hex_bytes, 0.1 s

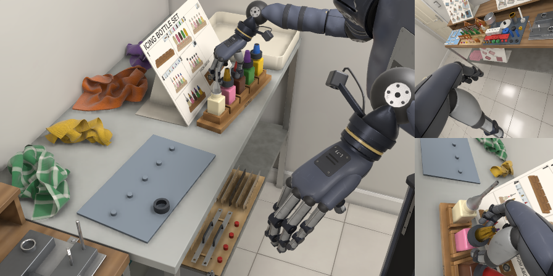R 64 864 1423, 1 100 1, -92 1 -40, 48, tips 15 15 124, 24 78 125, 6 78 125, -10 40 66, -21 39 59. L 145 560 524, 0 100 0, 90 0 44, 96, tips 15 12 123, 21 -106 124, 4 -106 125, -13 -107 122, -28 -104 102. Camera 997, 0 62 79, 100 0 0

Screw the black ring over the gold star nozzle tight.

7FE80280A7F97F4576812800800800800800800800800800800800800800800800800800800800800800000800800800800800800800800800800800800800800800
